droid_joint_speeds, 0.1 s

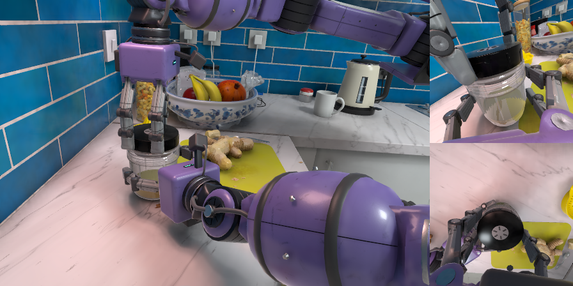R joints 125 22 -88 38 -75 90 -131, 723 77 130, 0 -1 -100, -12 -99 1, 92. L joints 79 69 -74 93 50 15 -154, 722 75 55, 61 -78 -17, -79 -62 -1, 98. Torso joints 434. Camera 605 585 338, 0 -92 -39, -100 -3 7

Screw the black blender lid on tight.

[0.03, -0.09, -0.07, -0.13, 0.02, 0.06, 1.19, 0.35, 0.00, 0.00, -0.01, 0.00, 0.00, 0.01, 0.01, 0.33, 0.000]
